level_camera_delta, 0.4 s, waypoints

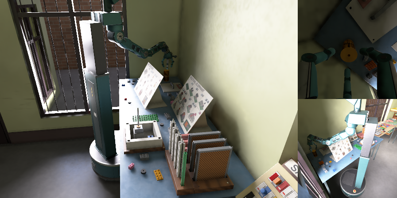R 193 649 2072, 0 100 0, -92 0 -40, 74, tips 0 -45 153, 39 23 153, -39 23 153. Base. Camera 1565, 0 44 90, 100 1 0

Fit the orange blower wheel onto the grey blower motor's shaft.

R491545501501500501501t500500500i500500500m500500500 B500500500
